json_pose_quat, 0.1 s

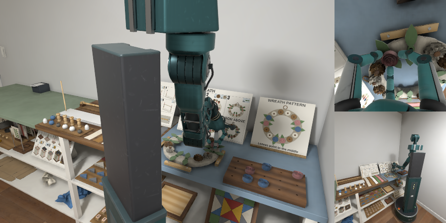R 471 260 916, 1 0 -100, -99 17 -1, 43, tips 0 -29 152, 26 15 152, -26 15 152. Base. Camera -314 -512 1535, 49 79 -38, 85 -53 0
{"arm": {"position": [0.471, 0.260, 0.916], "rotation": [0.001, -0.645, 0.765, -0.002], "gripper": 0.043, "thumb": [0.000, -0.029, 0.152], "index": [0.026, 0.015, 0.152], "middle": [-0.026, 0.015, 0.152]}, "base": [0.000, 0.000, 0.000]}

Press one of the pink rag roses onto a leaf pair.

{"arm": {"position": [0.473, 0.256, 0.937], "rotation": [0.001, -0.643, 0.766, -0.002], "gripper": 0.047, "thumb": [0.000, -0.032, 0.152], "index": [0.029, 0.016, 0.152], "middle": [-0.029, 0.017, 0.152]}}
